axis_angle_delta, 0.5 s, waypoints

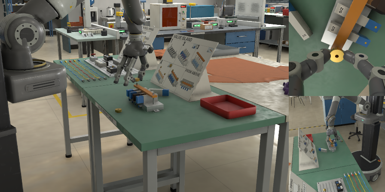R 661 148 905, 0 0 -100, -100 -3 0, 21, tips 0 -23 175, 30 95 176, 0 21 178, -30 101 174. Camera -409 -1048 1289, 65 70 -29, 73 -69 -1

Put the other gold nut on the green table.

position: -1.4 0.1 1.5; gripper: 0.6; thumb: 0.0 0.8 -0.3; index: 0.0 0.0 0.0; middle: 0.0 -1.4 -0.5; ring: 0.0 -0.2 0.1
